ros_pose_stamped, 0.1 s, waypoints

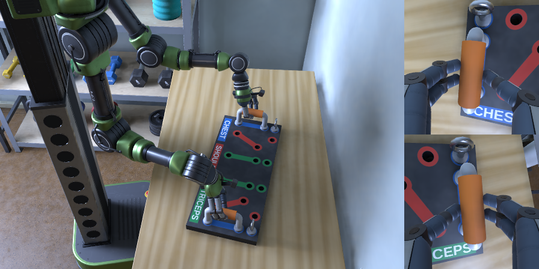R 424 -464 907, 23 -35 -91, -40 -89 24, 27, tips 0 -21 145, 12 23 147, -12 22 147. L 632 -2 908, 38 8 -92, -40 -88 -24, 27, tips 0 22 145, 12 -22 146, -12 -22 146. Base. Camera 244 -1266 2122, 10 69 -72, 99 -15 -1
right_pose: {position: {x: 0.4237, y: -0.4645, z: 0.9074}, orientation: {x: 0.959, y: -0.182, z: 0.151, w: 0.153}}
right_gripper: {position: 0.0268}
right_thumb: {thumb_x: 0.0000, thumb_y: -0.0214, thumb_z: 0.1452}
right_index: {index_x: 0.0115, index_y: 0.0227, index_z: 0.1467}
right_middle: {middle_x: -0.0115, middle_y: 0.0223, middle_z: 0.1466}
left_pose: {position: {x: 0.6325, y: -0.0016, z: 0.9082}, orientation: {x: -0.953, y: 0.228, z: -0.179, w: 0.084}}
left_gripper: {position: 0.0270}
left_thumb: {thumb_x: 0.0000, thumb_y: 0.0221, thumb_z: 0.1447}
left_index: {index_x: 0.0115, index_y: -0.0220, index_z: 0.1464}
left_middle: {middle_x: -0.0115, middle_y: -0.0219, middle_z: 0.1464}
base: {forward: 0.0000, left: 0.0000, turn_left: 0.000}

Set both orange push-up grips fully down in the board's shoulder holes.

right_pose: {position: {x: 0.4244, y: -0.4595, z: 0.9374}, orientation: {x: 0.960, y: -0.182, z: 0.151, w: 0.152}}
right_gripper: {position: 0.0125}
right_thumb: {thumb_x: 0.0000, thumb_y: -0.0114, thumb_z: 0.1420}
right_index: {index_x: 0.0115, index_y: 0.0137, index_z: 0.1444}
right_middle: {middle_x: -0.0115, middle_y: 0.0151, middle_z: 0.1445}
left_pose: {position: {x: 0.6325, y: -0.0016, z: 0.9332}, orientation: {x: -0.954, y: 0.228, z: -0.179, w: 0.084}}
left_gripper: {position: 0.0125}
left_thumb: {thumb_x: 0.0000, thumb_y: 0.0127, thumb_z: 0.1416}
left_index: {index_x: 0.0115, index_y: -0.0139, index_z: 0.1444}
left_middle: {middle_x: -0.0115, middle_y: -0.0138, middle_z: 0.1444}
base: {forward: 0.0001, left: 0.0009, turn_left: 0.000}
